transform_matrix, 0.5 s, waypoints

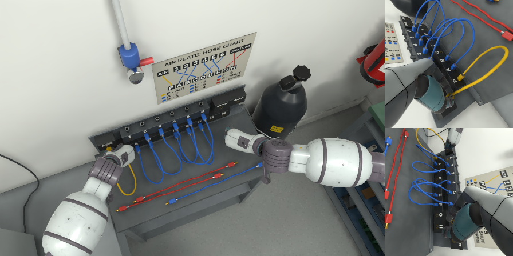R 699 -196 958, 49 -34 -80, 62 78 5, 7, tips 21 38 154, 24 77 154, 9 54 92. L 816 267 915, 60 41 -69, -22 91 35, 0, tips 18 -44 152, 26 -72 154, 8 -55 79. Base. Camera 348 153 2059, 36 -17 -92, -37 -93 2
right matrix: -0.611 0.620 0.492 0.699 0.522 0.783 -0.337 -0.196 -0.595 0.051 -0.802 0.958; gripper: 0.007; thumb: 0.021 0.038 0.154; index: 0.024 0.077 0.154; middle: 0.009 0.054 0.092
left matrix: -0.766 -0.220 0.604 0.816 0.060 0.911 0.408 0.267 -0.640 0.349 -0.685 0.915; gripper: 0.000; thumb: 0.018 -0.044 0.152; index: 0.026 -0.072 0.154; middle: 0.008 -0.055 0.079
base: 0.000 0.000 0.000

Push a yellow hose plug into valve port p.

right matrix: -0.612 0.620 0.491 0.700 0.522 0.783 -0.337 -0.196 -0.594 0.050 -0.803 0.957; middle: 0.009 0.055 0.092
left matrix: -0.762 -0.219 0.610 0.826 0.062 0.912 0.405 0.270 -0.645 0.346 -0.681 0.915; thumb: 0.026 -0.080 0.136; index: 0.031 -0.037 0.137
